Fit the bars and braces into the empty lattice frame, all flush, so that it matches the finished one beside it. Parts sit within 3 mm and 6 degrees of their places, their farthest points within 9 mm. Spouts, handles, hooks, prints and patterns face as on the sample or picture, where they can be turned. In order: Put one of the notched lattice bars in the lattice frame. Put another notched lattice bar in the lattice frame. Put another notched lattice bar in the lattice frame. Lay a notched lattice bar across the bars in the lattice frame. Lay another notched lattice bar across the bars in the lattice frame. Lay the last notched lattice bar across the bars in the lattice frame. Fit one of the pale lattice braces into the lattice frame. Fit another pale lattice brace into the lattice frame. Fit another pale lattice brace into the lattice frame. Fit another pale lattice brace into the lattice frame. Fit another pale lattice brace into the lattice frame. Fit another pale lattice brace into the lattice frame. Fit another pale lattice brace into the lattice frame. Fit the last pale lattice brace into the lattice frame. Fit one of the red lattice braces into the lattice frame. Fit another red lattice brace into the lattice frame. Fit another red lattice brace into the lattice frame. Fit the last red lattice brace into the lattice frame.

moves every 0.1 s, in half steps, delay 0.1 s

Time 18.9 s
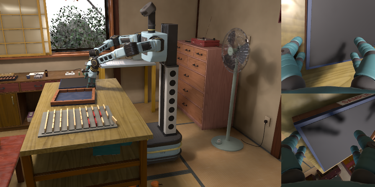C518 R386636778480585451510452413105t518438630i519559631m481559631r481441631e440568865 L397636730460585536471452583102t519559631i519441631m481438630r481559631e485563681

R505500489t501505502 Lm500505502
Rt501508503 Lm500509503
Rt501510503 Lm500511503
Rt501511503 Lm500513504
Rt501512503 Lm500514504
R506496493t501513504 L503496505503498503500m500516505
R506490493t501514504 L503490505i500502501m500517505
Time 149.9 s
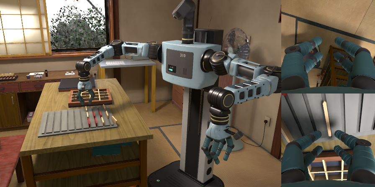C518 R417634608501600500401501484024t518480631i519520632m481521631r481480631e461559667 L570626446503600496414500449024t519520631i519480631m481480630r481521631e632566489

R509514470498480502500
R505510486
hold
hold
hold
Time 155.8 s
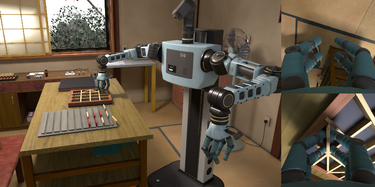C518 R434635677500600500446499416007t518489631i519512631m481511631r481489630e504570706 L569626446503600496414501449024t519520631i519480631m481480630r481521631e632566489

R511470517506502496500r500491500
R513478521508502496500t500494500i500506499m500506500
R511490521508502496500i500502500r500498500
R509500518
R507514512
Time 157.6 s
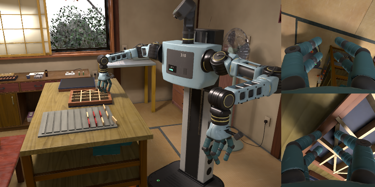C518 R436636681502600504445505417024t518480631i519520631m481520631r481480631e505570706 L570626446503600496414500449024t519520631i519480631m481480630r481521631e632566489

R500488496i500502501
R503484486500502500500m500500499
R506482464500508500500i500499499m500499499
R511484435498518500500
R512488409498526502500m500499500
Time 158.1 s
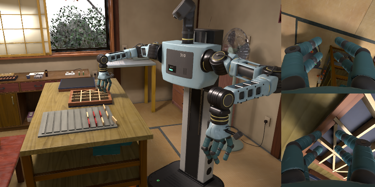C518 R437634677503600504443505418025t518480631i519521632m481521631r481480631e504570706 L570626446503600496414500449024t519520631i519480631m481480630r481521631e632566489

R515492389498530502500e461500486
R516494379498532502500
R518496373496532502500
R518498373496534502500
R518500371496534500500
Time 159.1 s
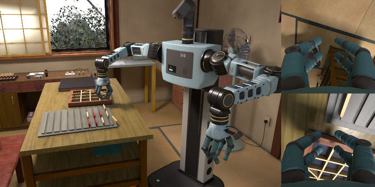C518 R442633627502600502412502453024t518480631i519520631m481520631r481480631e477563690 L569626446503600496414500449024t519520631i519480631m481480630r481521631e632566489

R514512409496532502500
R509514433496528502500e457484448
R506516458498522500500
R503512476498514500500
R502508490
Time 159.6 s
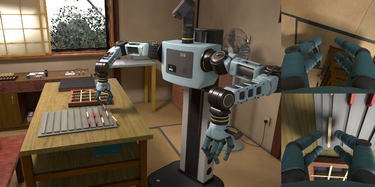C518 R444636611501600501404501471024t518480631i519520631m481520631r481480631e468560680 L570626446503600496414500449024t519520631i519480631m481480630r481521631e632565489

hold
hold
hold
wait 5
R502518502t500504501i500494500m500495500r500504501
R502532502500500502500
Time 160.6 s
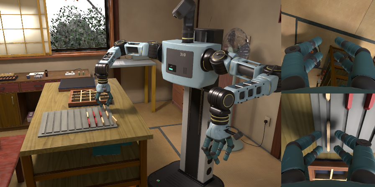C518 R444636610501600500404501473024t518480631i519520631m481520631r481480631e468560680 L570626446503600496414500449024t519520631i519480631m481480630r481521631e632565489

R502532502t500505500i500494500m500495500r500504500
Rt500506500i500494500m500495500r500505500
Rt500506500i500494500m500495500r500506500
Rt500501500i500494500m500495500
Ri500494500m500495500r500505500
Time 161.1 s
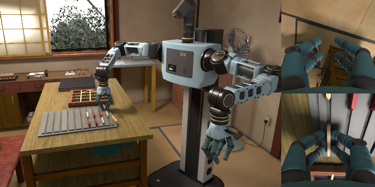C518 R445641610500600500404500473009t518487632i519511631m481512631r481487631e467561679 L570626446503600496414500449024t519520631i519480631m481480630r481521631e632565489

Ri500494500m500495500r500505500
R500502502i500499500m500494500r500501500
R502500502t500508497i500490496m500491496r500510496
R502490502t500520491i500473483m500474484r500528484
R500474504t500528483i500460468m500462469r500541469
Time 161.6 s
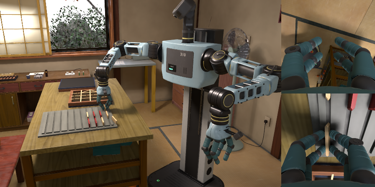C518 R444641610500600500404500473003t518489631i519508632m481508631r481490632e467561679 L570626446503600496414500449024t519520631i519480631m481480630r481521631e632565489

R494454510500502500500t500528481i500458462m500459463r500543463
R485440519500506500500i500459463r500542464
R466442536498514500500t500526483
R447452555498522500500r500541465
R430466574498528500500
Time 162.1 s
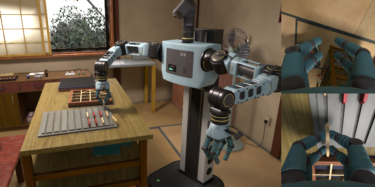C518 R441631614500600500403500477000t518491629i519507631m481507631r481492631e471560684 L570626446503600496414500449024t519520631i519480631m481480630r481521631e632565489

R418478584498532500500
R414488590498534500500
R412494590498536500500
R412498592498536500500
R412500592498536502500
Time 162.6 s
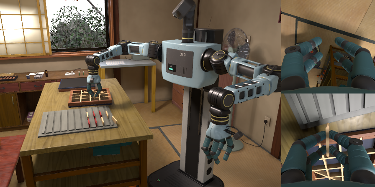C518 R424627631500600497400500501000t518491629i519507631m481507631r481492631e475561688 L570626446503600496414500449024t519520631i519480631m481480630r481521631e632565489

R412500592498536502500
R412500592498536502500
R412502590498534502500
R412504588498534504500
R414506586498536504500
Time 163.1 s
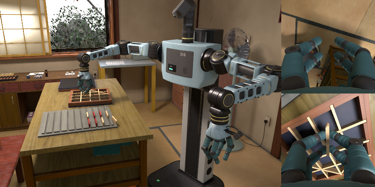C518 R405628650500600495403501526000t518491629i519507631m481507631r481492631e473561686 L570626446503600496414500449024t519520631i519480631m481480630r481521631e632565489

R420508582498536504500
R431516571500534504500
R445520557500532504500
R462522538500526504500
R479520523500518504500
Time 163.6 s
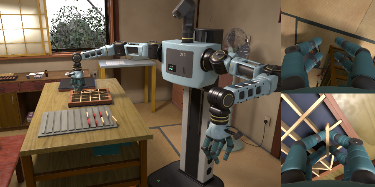C518 R390630665497600494413500549000t518491629i519507631m481507631r481492631e466562677 L569626446503600496414500449024t519520631i519480631m481480630r481521631e632565489

R491512510
R496506504502506502500
Re494492494
hold
hold
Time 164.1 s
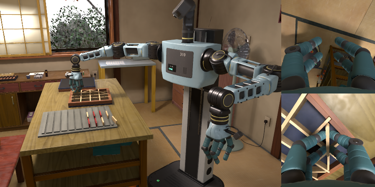C518 R388633667495600495416499555000t518491629i519507631m481507631r481492631e465562676 L570626446503600496414500449024t519520631i519480631m481480630r481521631e632565489

hold
hold
hold
R502506502498500498500
R500514504498502494500
R502514506
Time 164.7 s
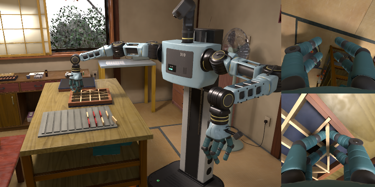C518 R388633667496600494416500555000t518491629i519507631m481507631r481492631e464562674 L570626446503600496414500449024t519520631i519480631m481480630r481521631e632565489

R502510506
R502506504506500496500
R502506500510500494500t501525484i500458462m500459462
R502510498512500493500
R502512498
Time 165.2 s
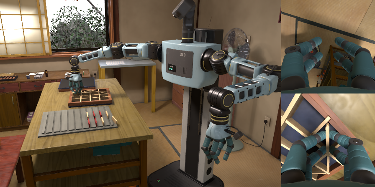C518 R388636668500600497417502555000t519491629i519507631m481507631r481492631e462564670 L570626446503600496414500449024t519520631i519480631m481480630r481521631e632565489

R502510500504500498500
R502508500502500498500t500525484m500460463
hold
hold
hold
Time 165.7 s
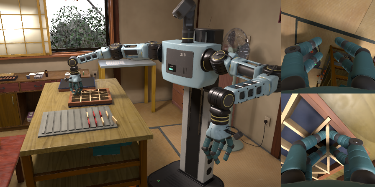C518 R388637667502600500417502555000t519492629i519507631m481507631r481492630e461565667 L570626446503600496414500449024t519520631i519480631m481480630r481521631e632565489

hold
R502502502t500513494i500475485m500476485r500524486
R502500502t500499500i500499500m500499500r500499500
R502496502t500498500i500502500m500502500r500498500
R504492502t500496500i500504500m500504500r500496500
R508480500t500491500i500511499m500511499r500491499
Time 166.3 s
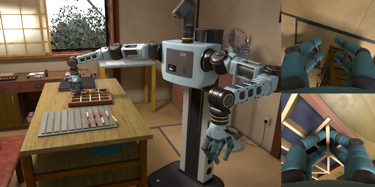C518 R388637667502600500417502555004t519489629i519510632m481510632r481489631e461564668 L569626446503600496414500449024t519520631i519480631m481480630r481521631e632565489

R514470497498500498500t500489501i500512499m500511499r500490500
R522470491496500498500t500494502i500508500m500508500r500493501
R525478489496500496500t500498501m500503500
R523488489496500496500r500499500
R520498491496500496500
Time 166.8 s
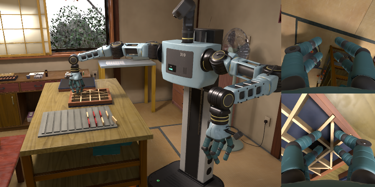C518 R391632666503600498417504555024t519480631i519520631m481520631r481480631e464562674 L570626446503600496414500449024t519520631i519480631m481480630r481521631e632565489

R514512495
R508524498
R504532502
R504538502i500499500
R502532502
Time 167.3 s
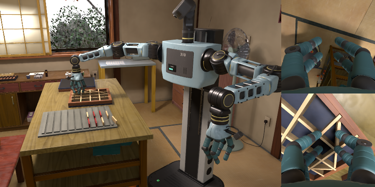C518 R392635665504600497417505555025t519480631i519521631m481521631r481480631e464563674 L570626446503600496414500449024t519520631i519480631m481480630r481521631e632565489

hold
Ri500499500m500500501
R504514502
hold
hold
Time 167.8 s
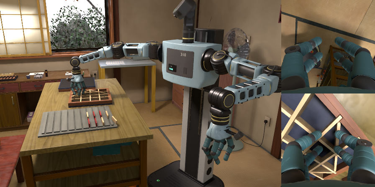C518 R392636665503600497417504555024t519480631i519521631m481520630r481480631e464563674 L570626446503600496414500449024t519520631i519480631m481480630r481521631e632565489

Ri500499501
R504508502
R502500502
R502494502
R502492502m500501501
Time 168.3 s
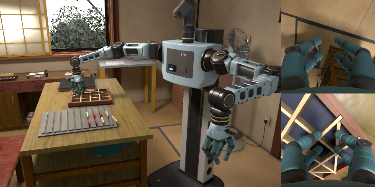C518 R392636665504600497417505555024t519480631i519520631m481520631r481480631e464563674 L570626446503600496414500449024t519520631i519480631m481480630r481521631e632565489

R506488496500498498500m500501501
R509482486500496500500
R516480465500492500500m500500499
R525484441500484502500
R534488416500476502500
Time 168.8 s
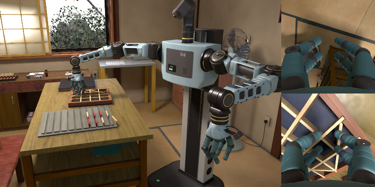C518 R394634662505600498415505553023t519480631i519520631m481520631r481480631e465562676 L570626446503600496414500449024t519520631i519480631m481480630r481521631e632565489

R541492396500472502500i500501500
R545494388500470500500
R546496382500468500500e491490486
R546496380500468502500e487488479 Le498496496
R548498379500468502500e487488473
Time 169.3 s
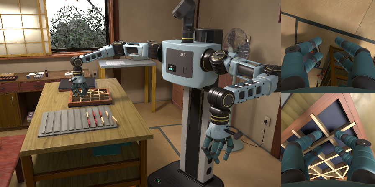C518 R402633640504600499406504534024t519480631i519520631m481520631r481480631e465560676 L570626446503600496414501449024t519520631i519480631m481480630r481521631e632565489

R548500379498468502500
R548498381498468500500
R548498381498470500500
R548498381500470502500
R548500381500468502500
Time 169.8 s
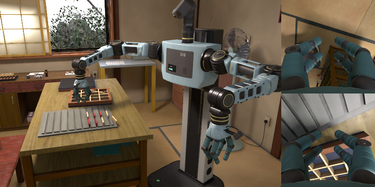C518 R411632615502600500401502512024t519480631i519521631m481520631r481480631e461559667 L570626446503600496414500449024t519520631i519480631m481480630r481521631e632565489

R548502381498468502500e477494431
R546502384498468502500e478494427
R545504390498468502500e482494427
R539508402498468502500e484500427
R534512418498470502500e489504436
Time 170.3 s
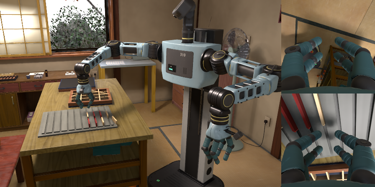C518 R421633590501600501401501489024t519480631i519521631m481520631r481480631e457558653 L570626446503600496414500449024t519520631i519480631m481480630r481521631e632565489

R525514439498474502500e494506452
R516516461498480500500e496504464
R509514480498488500500e497506476
hold
hold
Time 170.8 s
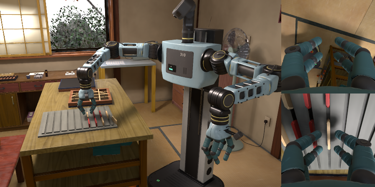C518 R425636579500600500404500474024t519480631i519521631m481520631r481480631e456559646 L570626446503600496414500449024t519520631i519480631m481480630r481521631e632565489

hold
hold
R502516502500498500500t500504500i500494499m500496500r500504500
R500532502
R500532502t500504500m500496500r500504500
Rt500504500i500495500m500496500r500504500
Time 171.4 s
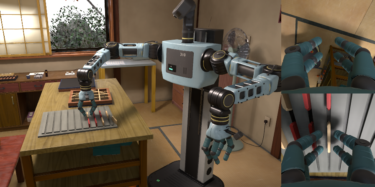C518 R425639579500600500404500473017t519483631i519516631m481517631r481483631e456561645 L570626446503600496414500449024t519520631i519480631m481480630r481521631e632565489

Rt500504500i500496500m500496500r500504500
Rt500504500i500496500m500496500r500504500
Rt500504500i500496500m500496500r500504500
Rt500504500i500496500m500496500r500504500
Rt500504500i500496500m500496500r500504500
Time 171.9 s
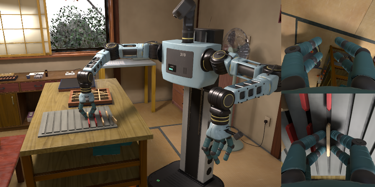C518 R425641579500600500404500473005t519489631i519511631m481512631r481488631e456561645 L570626446503600496414500449024t519520631i519480631m481480630r481521631e632565489

R500498502t500499500i500501500m500496500r500504500
R502488502t500501500i500499500m500500501r500501500
R502474504t500512494i500481490m500483491r500517491
R503454512500502500500t500524486i500466477m500467477r500533477
R505440526500504500500t500529480i500458465m500459465r500541465
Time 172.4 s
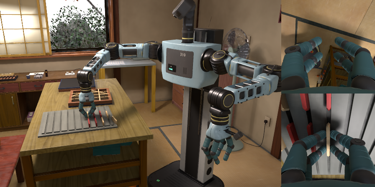C518 R425639579500600500404500473001t519492630i519509631m481509631r481492630e456560646 L570626446503600496414501449024t519520631i519480631m481480630r481521631e632565489

R509440554498514500500r500540466
R512450582498522500500r500539467
R515466605498530498500
R518480621498534498500
R518490629498534498500
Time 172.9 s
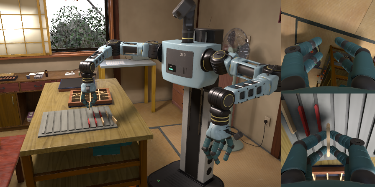C518 R427628593499600499401499485000t519493629i519508630m481508630r481493630e460557664 L570626446503600496414500449024t519520631i519480631m481480630r481521631e632565489

R521496633498536498500
R521498633498536498500
R521500633498536500500
R521500633498536500500
R521502633498536500500
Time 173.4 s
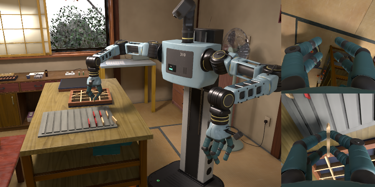C518 R431627620499600496401499511000t519493629i519508630m481508630r481493630e474561688 L570626446503600496414500449024t519520631i519480631m481480630r481521631e632565489

R521502633498536500500e596530579
R520504631498536500500e598534569
R522508627498536500500
R520512619498536500500
R517516601498534500500
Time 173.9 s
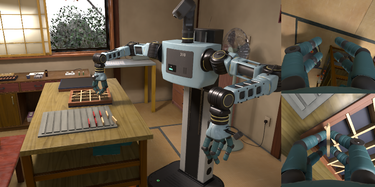C518 R435628647497600494407499536000t519493629i519508630m481508630r481493630e494567702 L570626446503600496414500449024t519520631i519480631m481480630r481521631e632565489

R514520581500532500500
R511522558500526500500
R506520536500518500500
R503512518500510500500
R502506508
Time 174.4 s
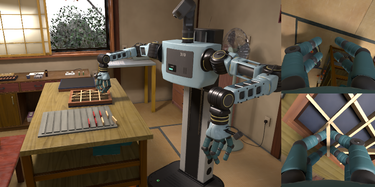C518 R437632661496600494415500553000t519493629i519508630m481508630r481493630e503569706 L570626446503600496414500449024t519520631i519480631m481480630r481521631e632565489

hold
hold
hold
R500508502500502500500
R500516502
R502516504t500527482i500459464
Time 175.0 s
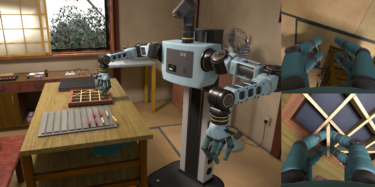C518 R437633661496600494416500554000t519493629i519508630m481508630r481493630e503569706 L570626446503600496414500449024t519520631i519480631m481480630r481521631e632565489

R502510504502500500500
R502508504508500496500
R500508500512500493500
R500512498512500493500
R500514498508500496500
